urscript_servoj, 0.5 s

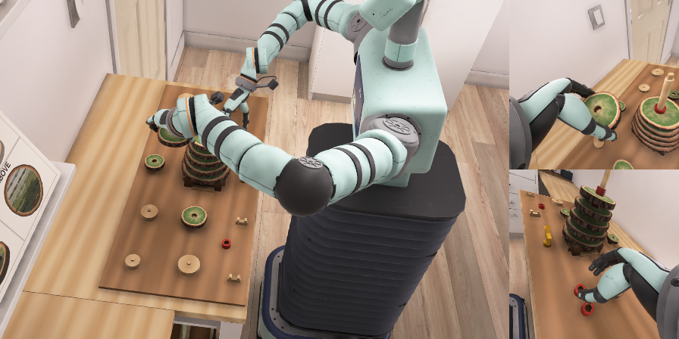R joints 47 68 -60 126 73 -46 51, 387 -119 64, -21 29 -93, 80 60 1, 39, tips 13 13 105, 20 65 105, 5 65 105. L joints 107 78 -97 110 115 -39 48, 516 146 265, -14 -38 -91, -93 36 -1, 75, tips 13 3 105, 17 -84 106, 4 -84 105. Torso joints 243. Base. Camera 347 1019 1083, -2 -69 -72, -99 -8 10
servoj([0.8241, 1.1870, -1.0553, 2.1935, 1.2770, -0.7988, 0.8930]) # right
rq_move(133) # right
set_thumb([0.013, 0.013, 0.105]) # right
set_index([0.020, 0.065, 0.105]) # right
set_middle([0.005, 0.065, 0.105]) # right
servoj([1.8698, 1.3558, -1.6844, 1.9166, 2.0106, -0.6879, 0.8380]) # left
rq_move(19) # left
set_thumb([0.013, 0.003, 0.105]) # left
set_index([0.017, -0.084, 0.106]) # left
set_middle([0.004, -0.084, 0.105]) # left
set_torso([0.243])
set_base([0.000, 0.000, 0.0000])

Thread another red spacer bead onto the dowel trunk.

servoj([0.7847, 1.1660, -1.0659, 2.1722, 1.2276, -0.7758, 0.8777]) # right
rq_move(132) # right
set_index([0.020, 0.064, 0.105]) # right
servoj([2.0020, 1.2270, -1.6868, 1.9553, 1.9769, -0.7200, 1.0334]) # left
rq_move(67) # left
set_thumb([0.014, -0.001, 0.105]) # left
set_index([0.018, -0.082, 0.106]) # left
set_middle([0.004, -0.083, 0.105]) # left
